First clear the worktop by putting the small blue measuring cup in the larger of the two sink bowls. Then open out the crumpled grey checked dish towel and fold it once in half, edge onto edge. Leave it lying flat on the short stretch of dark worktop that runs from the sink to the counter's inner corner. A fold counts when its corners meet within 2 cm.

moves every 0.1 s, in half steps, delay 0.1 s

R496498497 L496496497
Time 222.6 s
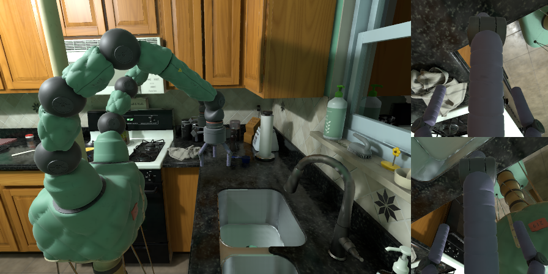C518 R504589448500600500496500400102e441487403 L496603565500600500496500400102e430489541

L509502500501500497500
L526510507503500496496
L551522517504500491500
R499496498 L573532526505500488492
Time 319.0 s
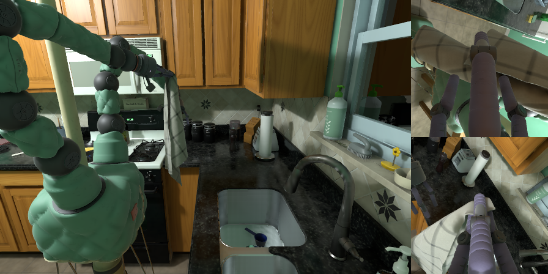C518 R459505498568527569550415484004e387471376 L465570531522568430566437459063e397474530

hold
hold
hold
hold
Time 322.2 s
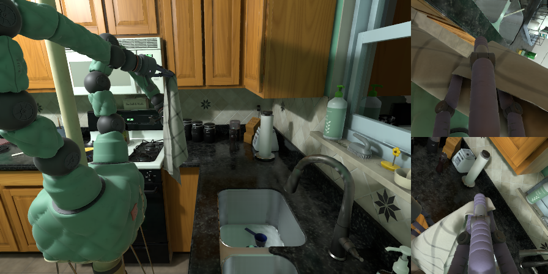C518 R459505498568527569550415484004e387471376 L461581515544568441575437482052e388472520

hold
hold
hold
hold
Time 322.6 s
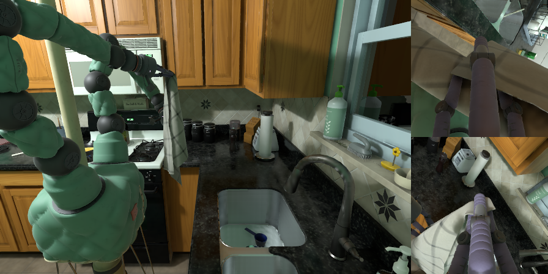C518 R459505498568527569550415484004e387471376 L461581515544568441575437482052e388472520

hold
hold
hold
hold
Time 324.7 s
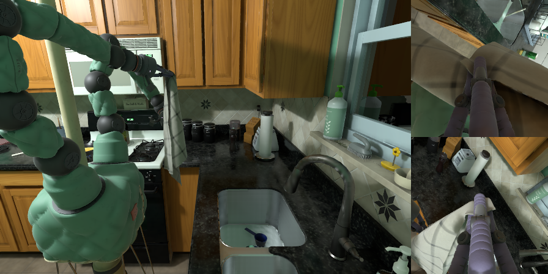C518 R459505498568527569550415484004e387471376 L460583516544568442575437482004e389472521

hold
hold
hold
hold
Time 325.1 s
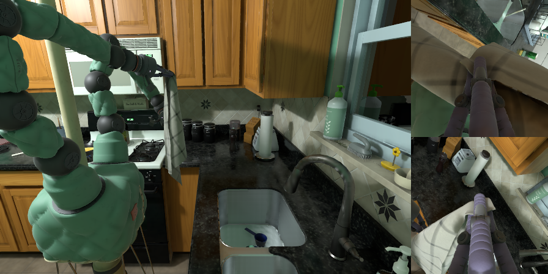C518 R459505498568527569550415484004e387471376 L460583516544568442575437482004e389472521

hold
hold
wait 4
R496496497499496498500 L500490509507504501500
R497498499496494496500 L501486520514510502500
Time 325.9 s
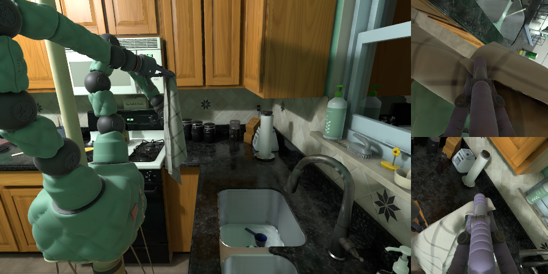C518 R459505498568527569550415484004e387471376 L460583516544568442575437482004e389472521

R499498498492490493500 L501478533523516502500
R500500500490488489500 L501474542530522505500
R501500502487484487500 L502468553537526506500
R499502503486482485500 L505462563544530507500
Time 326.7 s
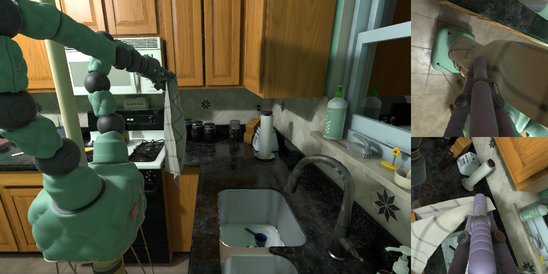C518 R460506500558528577537407506004e388471376 L462573535523591465567459438004e384470518

R504522507484472472500 L507450593550528515500
R501522506485474474500 L506456582546522515500
R501522506486476476500 L506458573539520516500
R501524506487476475500 L506458573539516514500
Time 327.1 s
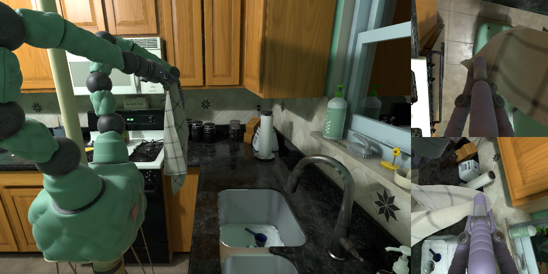C518 R461510502549527583520404520004e388476376 L463565550511599489558485420004e385470520

R503526510489476474500 L506456573538514512500
R503528510489474474500 L506452575539514512500
R505530513486470469500 L507442581545512509500
R507534519486464462500e511570535 L509428594552510510500
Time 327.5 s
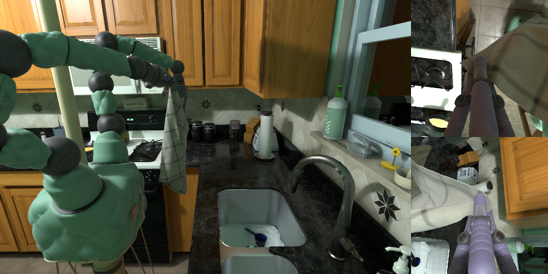C518 R462515503541526587502404528004e387490379 L465558563504599511551507414004e387470522

R510542524486460458500e521556541 L512416604556506505500
R512546528489458456500e531540545 L515412605559504502500
R512548528492458457500e539528546 L513418597554502500500
R511550526495462462500e545518545 L512430586547500499500
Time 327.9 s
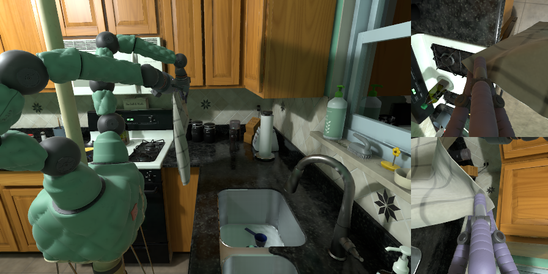C518 R464522508526526593472410533004e389499385 L467545581502591541547536419004e387470523

R508550525497466468500e546512542 L512444572537500497500
R507548523498472474500e547506539 L510460560528500497500
R507540519499478480500e540502531 L507472546520500499500
R504532512499484485500e532500524 L503480532513500500500
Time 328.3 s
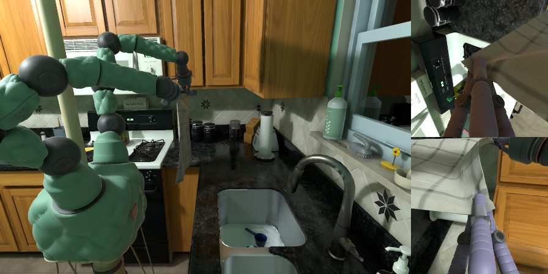C518 R466531513512524596450418527004e397502392 L470537593502581559547551428004e389470523

R501518506500490491500 L501486520509500500500
hold
hold
hold
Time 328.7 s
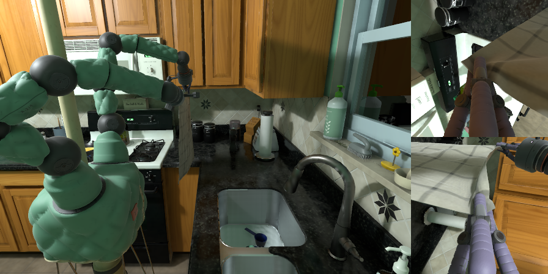C518 R467535514508524597445420524004e401502395 L470535597502578563547554431004e390470524

hold
hold
hold
hold
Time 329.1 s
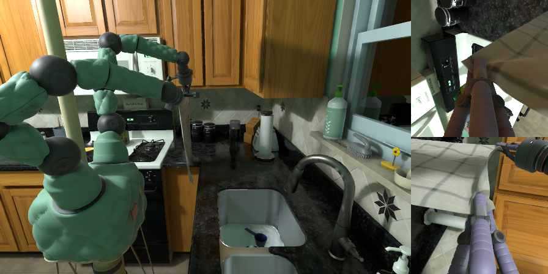C518 R467535514508524597445420524004e401502395 L470535597502578563547555431004e390471524

hold
hold
hold
hold
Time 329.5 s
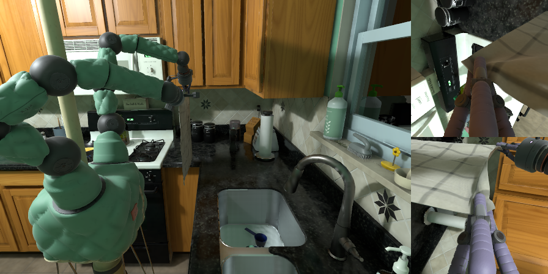C518 R467535514508524597445420524004e401502395 L470535597502578563547554431004e390471524

hold
hold
hold
hold
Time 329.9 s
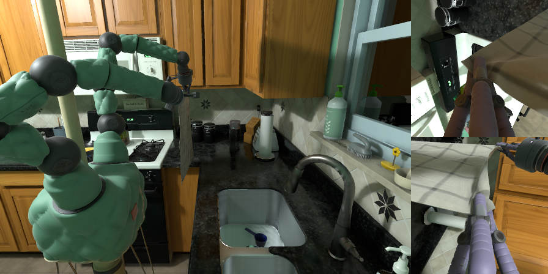C518 R467535514508524597445420524004e401502395 L470535597502578563547554431004e390471524

hold
hold
hold
hold
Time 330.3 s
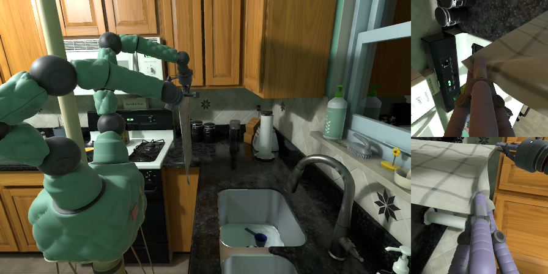C518 R467535514508524597445420524004e401502395 L470535597502578563547554431004e390471524

hold
hold
hold
hold
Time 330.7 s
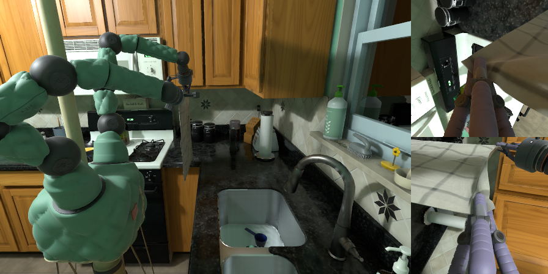C518 R467535514508524597445420524004e401502395 L470535597502578563547554431004e390471524

hold
hold
hold
hold
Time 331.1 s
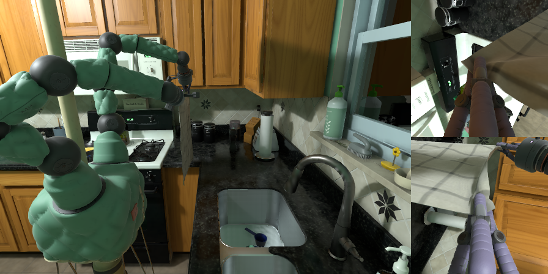C518 R467535514508524597445420524004e401502395 L470535597502578563547554431004e390471524

hold
hold
hold
hold
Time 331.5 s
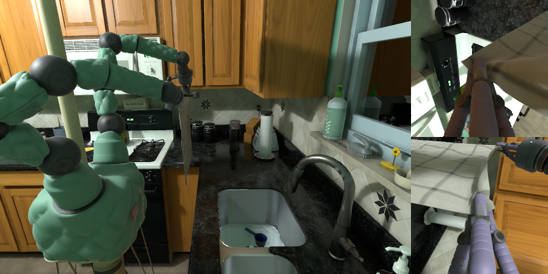C518 R467535514508524597445420524004e401502395 L470535597502578563547554431004e390471524

hold
hold
hold
hold
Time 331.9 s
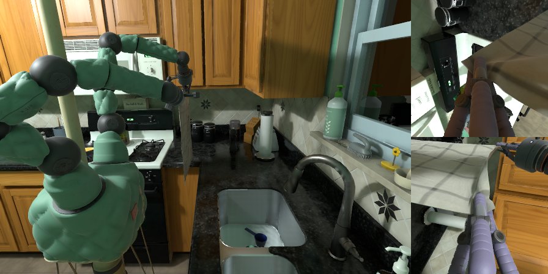C518 R467535514508524597445420524004e401502395 L470535597502578563547554431004e390471524

hold
R513500498500498500500e518492509 L513498500502500499500
R531504500e536484518 L530502501503500496500
R553510503500496500500e556478526 L551508503504500496500
R567514504e565484532 L565512505504500494500
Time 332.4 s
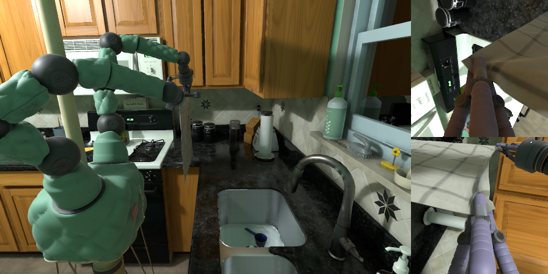C518 R467535514507524597445420524004e403501396 L471535597503578563547555431004e392471525

R579516505501496502500e571496534 L576516504505500493500
R589518502e573508535 L584516502506500490500
R596522499501502502500e576518536 L593522498507500487500
R603524495e575528534 L603524495506500486500
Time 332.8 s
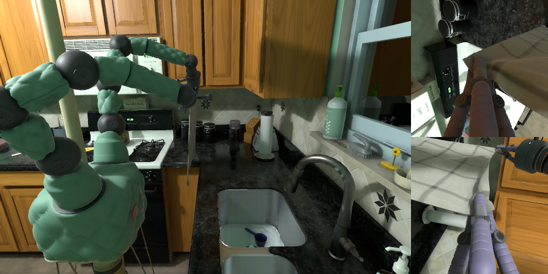C518 R482538516504524597445420523004e415499402 L485538598505576565550554432004e401473528

R606528493500506500500 L606528493504500482500
R608532493500508500500 L609530494504500480500
R608536493500510500500 L606536493502500481500
R606540493500510500500 L606540493501502479500
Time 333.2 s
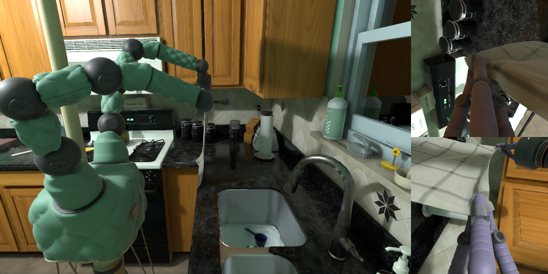C518 R500543515506524597446419524004e427504407 L503543598512573567555552434004e414477531

R604544493500510500500 L604544493499502480500
R602550493498510501500 L602548493498502479500
R599552493498512501500 L599552493496502479500
R599554493498512501500 L597554493496502479500
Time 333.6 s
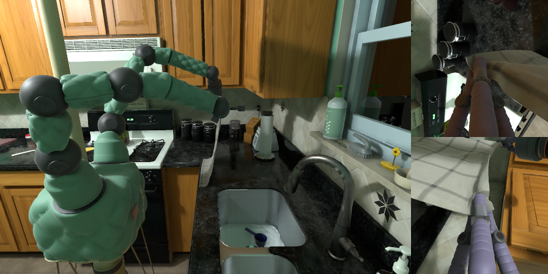C518 R518551515511525596447419527004e440511411 L521551597520572567560545434004e427484533

R597556493498512501500 L597556493496502479500
R599556493499512503500 L597554493496502479500
R600556494499512503500e566576529 L597556493496502479500
R599556493498514501500e564580530 L597554493495502478500
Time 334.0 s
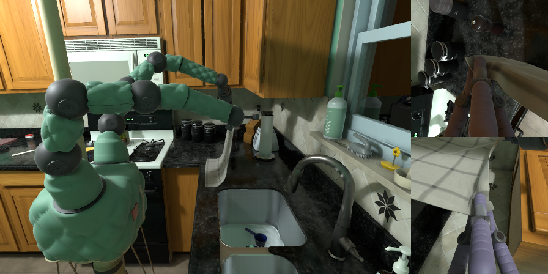C518 R536561514516526595450419531004e451520416 L539562597528571565564536432004e440492535

R596558494498512501500 L595558493495502478500
R589560493498512501500 L589560493496502479500
R571570494498508496500 L569570494498502483500
R547580496497506495500 L547578496499502485500
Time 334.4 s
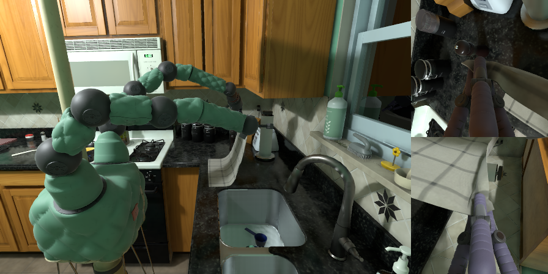C518 R553572513522527594453419535004e461533420 L555572596537569562567526431004e451504536

R521584496496502491500 L521584496e532548511
R503582496493500490500 L502582499500502491500
R492572497493498490500 L492574497
R490564498494498492500e513534507 L490564498500500496500
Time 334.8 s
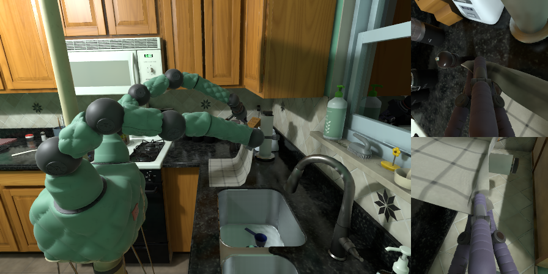C518 R559586513525529593451422538004e466544423 L562586596542567562568521430004e457512537

R492550497 L492552497
R494538496497500495500 L494538496
R494522496 L495520498
R495508498499500498500
